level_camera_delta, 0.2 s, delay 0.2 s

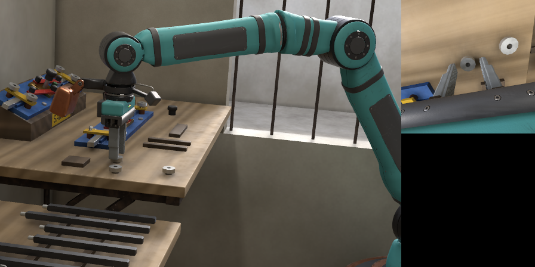R -160 419 1450, 0 100 0, -15 0 -99, 42. Camera 447, 2 24 97, 100 -7 0

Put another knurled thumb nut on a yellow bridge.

R500513499500501500460
